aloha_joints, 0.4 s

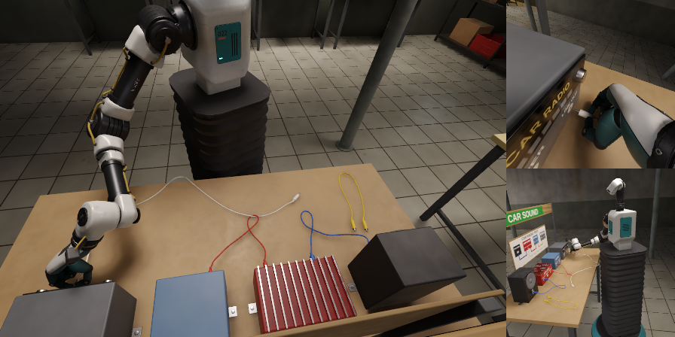R joints -7 44 82 -1 -72 127, 357 -639 31, 40 -16 -90, -37 -93 0, 1, tips 18 33 107, 19 53 110, 7 45 62, -10 43 55, -23 42 51. Torso joints 444. Base. Camera 752 -361 716, -55 38 -74, 54 84 3
[-0.115, 0.760, 1.435, -0.019, -1.253, 2.219, 0.01, 0.018, 0.033, 0.107, 0.019, 0.053, 0.110, 0.007, 0.045, 0.062, -0.010, 0.043, 0.055, -0.023, 0.042, 0.051, 0.444, 0.000, 0.000, 0.000]

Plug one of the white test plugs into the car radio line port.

[-0.064, 0.740, 1.386, -0.036, -1.241, 2.186, 0.00, 0.018, 0.040, 0.101, 0.023, 0.037, 0.098, 0.007, 0.045, 0.063, -0.010, 0.044, 0.054, -0.022, 0.042, 0.051, 0.444, 0.000, 0.000, 0.000]
